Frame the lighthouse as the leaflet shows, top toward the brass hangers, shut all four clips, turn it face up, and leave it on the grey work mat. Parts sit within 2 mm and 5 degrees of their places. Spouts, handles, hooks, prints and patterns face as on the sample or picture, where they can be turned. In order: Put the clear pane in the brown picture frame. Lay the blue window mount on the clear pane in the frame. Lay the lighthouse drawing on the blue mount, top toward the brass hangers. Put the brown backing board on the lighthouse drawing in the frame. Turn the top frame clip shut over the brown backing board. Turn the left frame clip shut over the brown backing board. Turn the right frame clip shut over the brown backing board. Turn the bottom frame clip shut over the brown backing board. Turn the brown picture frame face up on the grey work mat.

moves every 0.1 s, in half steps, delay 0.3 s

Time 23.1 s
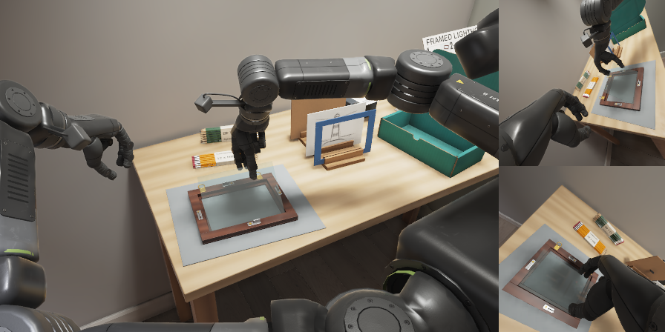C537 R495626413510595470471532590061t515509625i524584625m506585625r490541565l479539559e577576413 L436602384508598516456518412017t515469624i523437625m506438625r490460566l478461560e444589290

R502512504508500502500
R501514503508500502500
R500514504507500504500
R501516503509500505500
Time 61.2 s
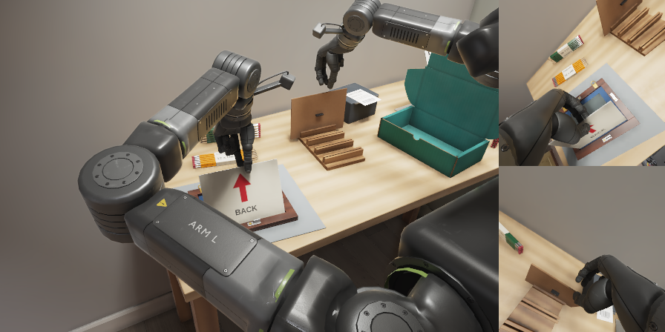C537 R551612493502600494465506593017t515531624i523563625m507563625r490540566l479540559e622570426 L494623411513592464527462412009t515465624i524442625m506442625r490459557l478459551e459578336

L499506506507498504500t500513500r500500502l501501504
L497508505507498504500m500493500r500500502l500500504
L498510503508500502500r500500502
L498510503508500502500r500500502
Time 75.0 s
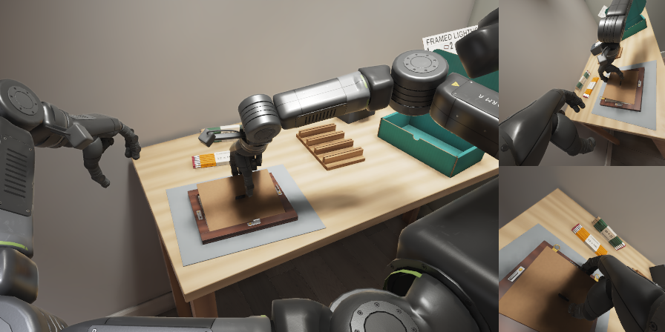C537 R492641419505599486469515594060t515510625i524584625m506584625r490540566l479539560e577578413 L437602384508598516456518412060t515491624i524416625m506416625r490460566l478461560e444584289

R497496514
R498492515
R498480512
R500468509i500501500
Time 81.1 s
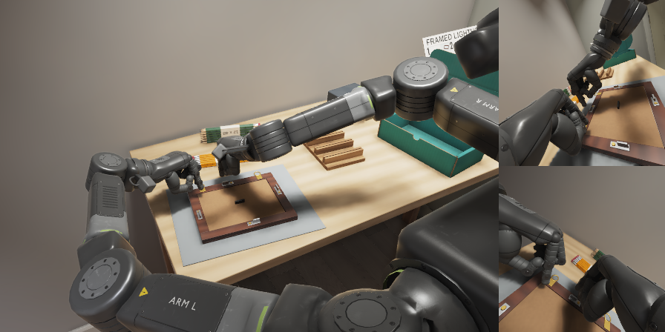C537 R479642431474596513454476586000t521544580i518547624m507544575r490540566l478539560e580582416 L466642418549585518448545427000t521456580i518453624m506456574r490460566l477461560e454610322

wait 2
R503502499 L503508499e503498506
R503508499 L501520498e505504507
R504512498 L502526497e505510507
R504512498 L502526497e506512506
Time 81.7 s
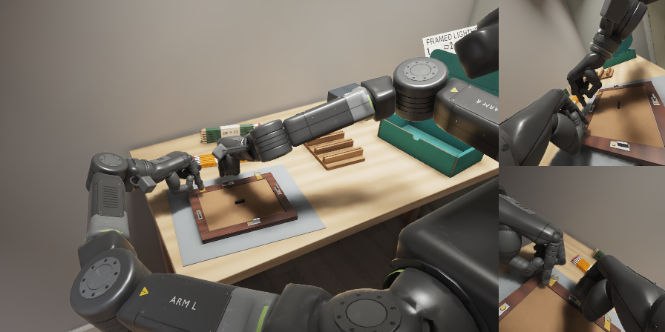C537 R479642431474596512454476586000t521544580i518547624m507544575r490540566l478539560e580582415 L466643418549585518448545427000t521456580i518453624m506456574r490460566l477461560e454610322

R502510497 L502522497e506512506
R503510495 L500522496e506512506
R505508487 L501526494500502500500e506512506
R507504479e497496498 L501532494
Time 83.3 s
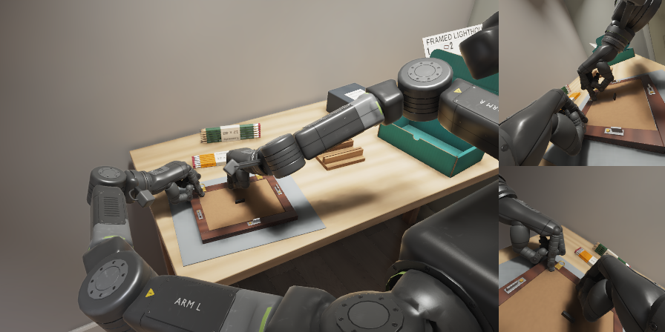C537 R485647424473596513454476586000t521544580i517549625m507544575r490540566l478539560e582583417 L465648417551584520448548429000t521456580i517449625m506456574r490460566l477461560e455612323

Ri500499500 Li501507498
R507500504
Li501508497
Ri500498499 Li501509497
Li502510496
Ri500497499
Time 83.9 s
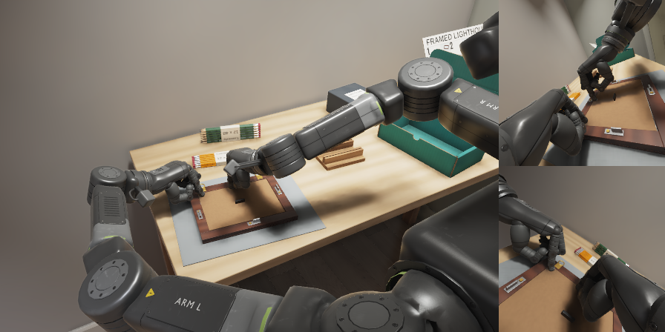C537 R485646424473596513454476585000t521544580i517549625m507544575r490540566l478539560e583583417 L465648417551584520448548429000t521456580i517449625m506456574r490460566l477461560e455612324

Li502512495
R500494504i500497499 Li501510496
R493482501
R484474491503496499500i500497499
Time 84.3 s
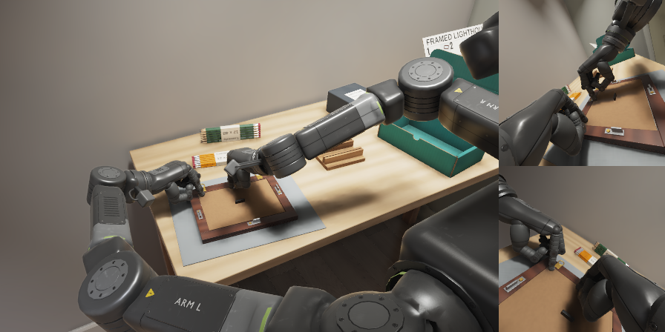C537 R485646424473596513454476585000t521544580i517549625m507544575r490540566l478539560e583583417 L465648418551584520448548429000t521456580i517448626m506456574r490460566l477461560e455612323

R478476478510484499500e485478489 Li501510496
R473486466515474497500i500501500 Li502511496
R473494462516468495500
R472498461516466495500i500502501
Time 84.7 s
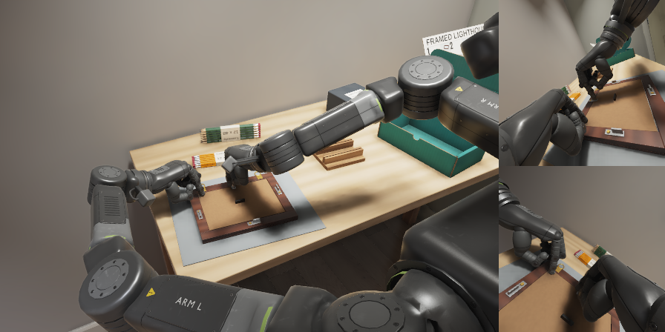C537 R484643423474596514453475584000t521544580i517546624m507544575r490540566l478539560e582582416 L465648418551584520448548429000t521456580i517449625m506456574r490460566l477461560e455612324

R472498461518466496500i500502501 Li502514495
R472500461518466496500
R474500460518466496500 Li503515494
R474500460518466496500e488508493 Li503515494
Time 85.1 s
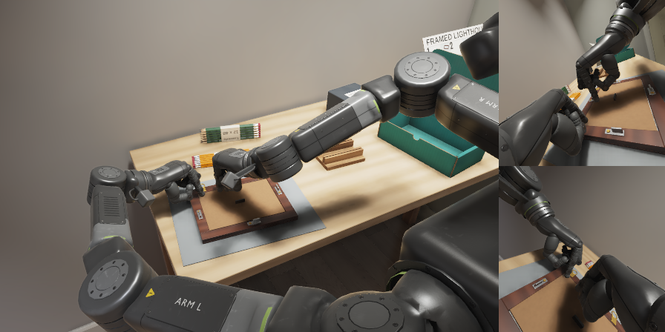C537 R478642416473594519435468569000t521544580i518546624m507544575r490540566l478539560e579579414 L465648418551584520448548429000t521456580i517449626m506456574r490460566l477461560e455612323

R473500459518466496500e491518495
R473500459518468496500e490530497 Li497515493
R473500462518468496500e490532497
R474504465516468495500e492534498
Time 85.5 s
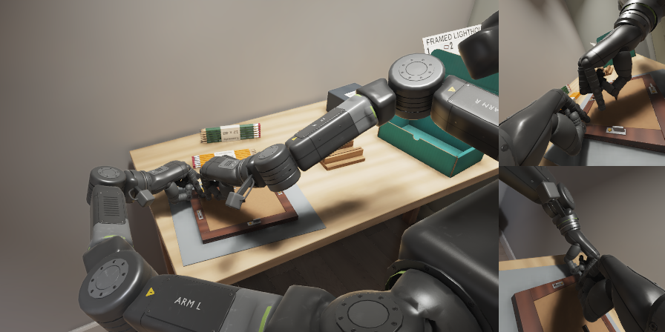C537 R472642408471592524421462548000t521544580i518547624m507544575r490540566l478539560e576579412 L465648418551584520449548429000t521456580i520451625m506456574r490460566l477461560e455612324

R479506472515472497500e497532498 Li501513494
R490516478510478499500e500534500
R501522489505486498500e509534505 Li501512495
R512522502502486497500e518524513 Li502511495
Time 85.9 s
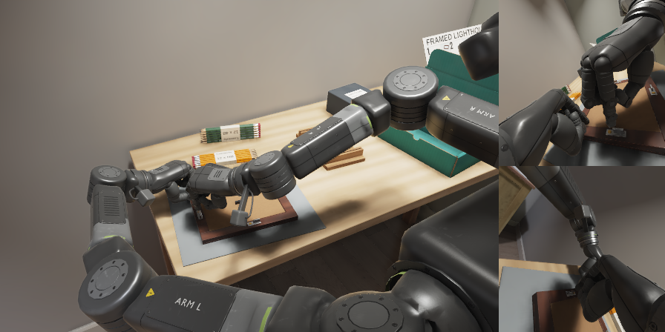C537 R467642401468590529412461525000t521544580i518547624m507544575r490540566l478539560e574585412 L465648418551584520448548429000t521456580i520454624m506456574r490460566l477461560e455612324

R520512509500480496500e526502519
R524504511501472494500e531478522
R526500515502468492500
R523498516502466492500i499500500 Li502510496
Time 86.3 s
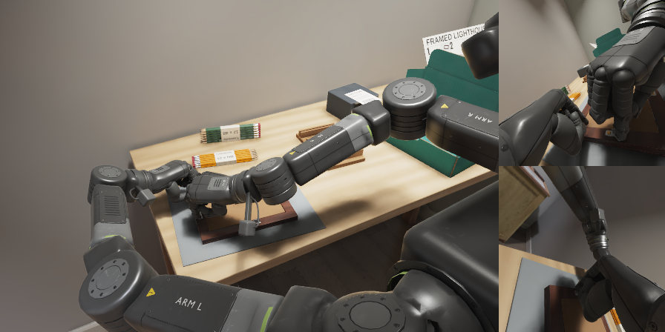C537 R467646399466590529409461514000t521544580i518548625m507544575r490540566l478539560e575591412 L465648418551584520448548429000t521456580i517454624m506456574r490460566l477461560e455612324

R517498519501470494500
R511498518500478496500 L502534497
R505500519
R502500517499496497500 Li500509496
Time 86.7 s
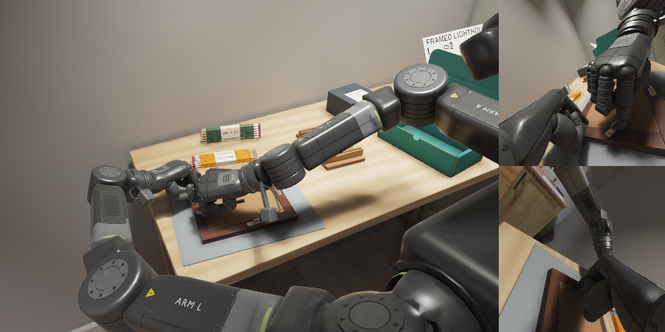C537 R472646401465591523406466493000t521544580i517548625m507544575r490540566l478539560e581585416 L465648418550584520448548429000t521456580i518453624m506456574r490460566l477461560e455612323

R501500519
R502500517 Li500509496
Ri500499500
hold
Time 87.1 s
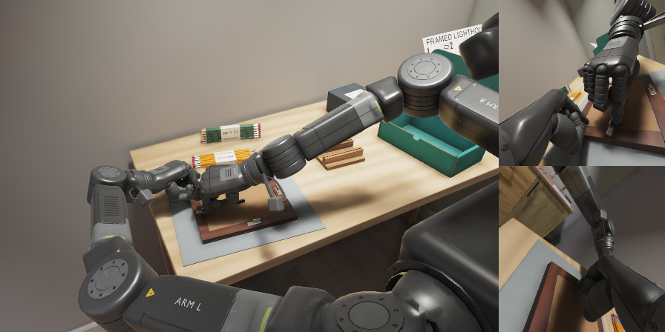C537 R473646403465592520406468486000t521544580i517548625m507544575r490540566l478539560e582580416 L465648418551584520448548429000t521456580i518453624m506456574r490460566l477461560e455612324

R500500512
hold
hold
R501502510
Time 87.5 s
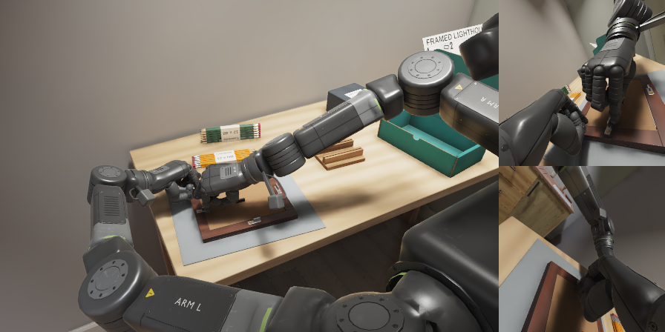C537 R473646404465592520406468486000t521544580i517548625m507544575r490540566l478539560e582579416 L465648418550584520448548429000t521456580i517451625m506456574r490460566l477461560e455612324

R500502512 Li502513495
hold
hold
L503532495
hold
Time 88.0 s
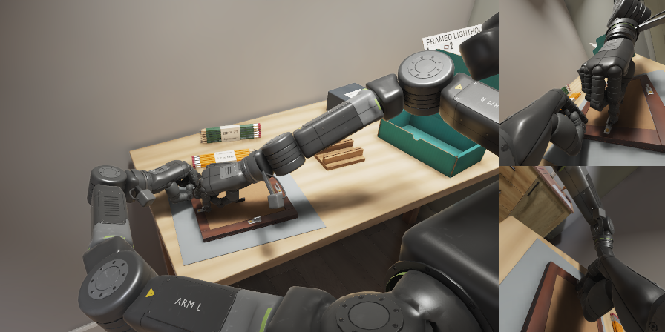C537 R473646404465592519406468486000t521544580i517547624m507544575r490540566l478539560e582579416 L465648418550584520448548429000t521456580i517450625m506456574r490460566l477461560e455612324

hold
L504532493i503514494
R500502512
L503532490
hold
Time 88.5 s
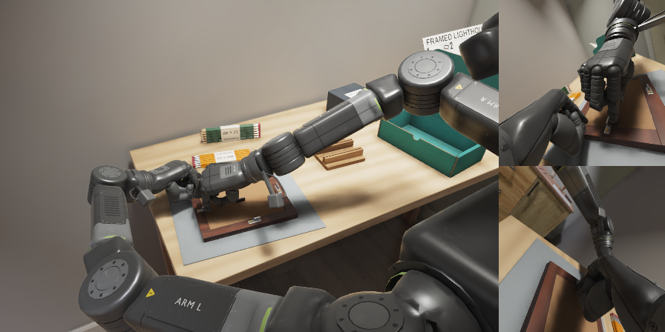C537 R473646404465592519406468486000t521544580i517547624m507544575r490540566l478539560e582579416 L465648418550584520448548429000t521456580i517451625m506456574r490460566l477461560e455612324

hold
L506532494
hold
R504496505502500501500 L505526496
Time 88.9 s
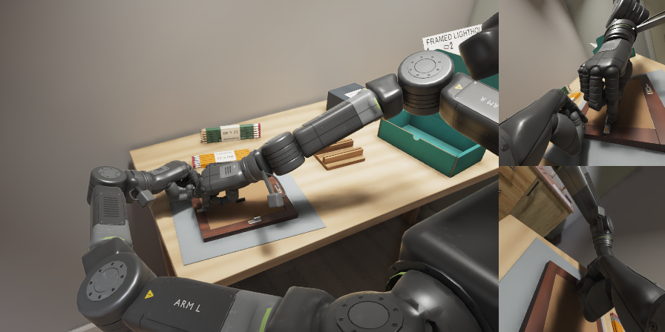C537 R472646405465592519406468486000t521544580i517546624m507544575r490540566l478539560e582579416 L465648417550584520449548429000t521456580i517449626m506456574r490460566l477461560e455612323

R508488498 L508518498
R519480495499504502500i499502500 L509506500i503517493
R532474493497512505500 L508496502i504517493
R545480493493522508500 L511482501496502502500i504516492
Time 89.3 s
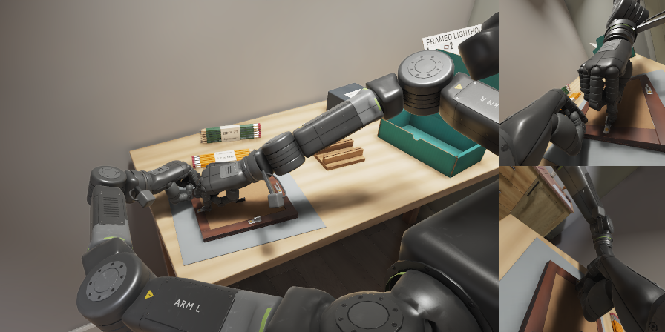C537 R473646405465592520407468485000t521544580i517546624m507544575r490540566l478539560e582579416 L465648418550584520449548429000t521456580i517449625m506456574r490460566l477461560e455612323

R555488497491530511500i500500501 L512466500498502503500i503511495
R562496501489534515500 L530460503501506507500i502506497
R563498503491534516500e558560519 L561472509502514513500i499495503
R563500503491534516500e549554512 L589488514504520518500i499493503
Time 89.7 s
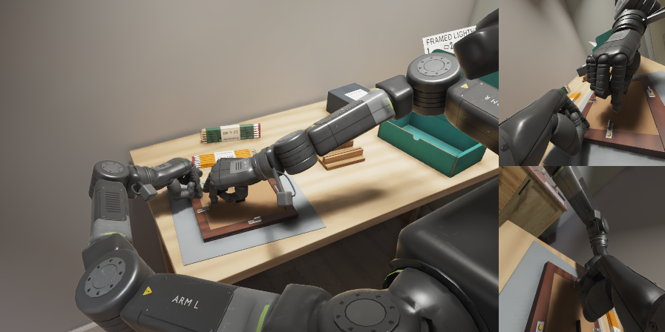C537 R479642404464591521407464495000t521544580i517548624m507544575r490540566l478539560e589582420 L466646418550585518447546428000t521457580i519464620m506456574r490460566l477461560e455611323

R562500505492534514500e542546508 L601496516505522519500i499493503
R563504503490536513500e538550506 L602500514505522519500
R561500502490534513500e535544504 L601496516505522519500i499497501
R561500502489534515500e532542500 L601496516504524521500
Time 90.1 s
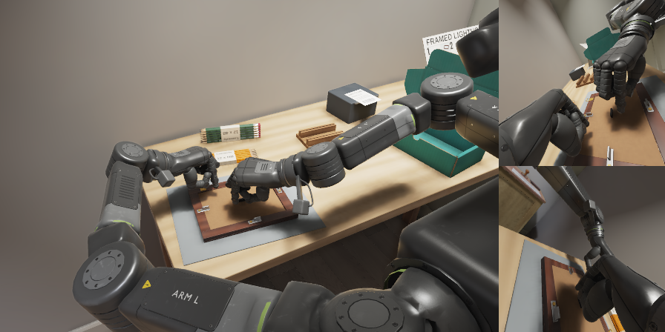C537 R490642405460588524413455519000t521544580i517548624m507544575r490540566l478539560e600593424 L478642420543589515437542434000t521457580i518457623m506456574r490460566l477461560e455608324

R561500502491534516500e531538499 L602496514504524521500
R561500502492534514500 L598496514504522521500
R556500502491532511500 L590498512504518518500e524480543
R545500502492526509500 L573498509504516514500
